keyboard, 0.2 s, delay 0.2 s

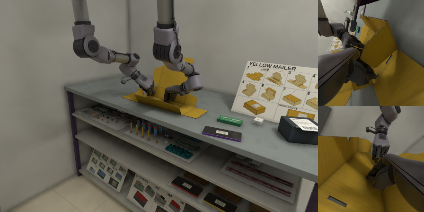R 64 392 1145, -24 93 29, -74 -37 57, 0, tips 14 51 119, 21 54 126, 5 52 125, -11 51 122, -29 52 110. L -44 378 1235, 32 84 44, -80 -2 61, 0, tips 9 -43 122, 19 -35 119, 5 -53 126, -12 -43 55, -28 -40 50. Base. Camera 406, 1 34 94, 100 -3 0

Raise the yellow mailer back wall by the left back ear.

R> thumb -2 -15 6 index 0 9 3 middle 0 4 2 L> d1 f2 s1
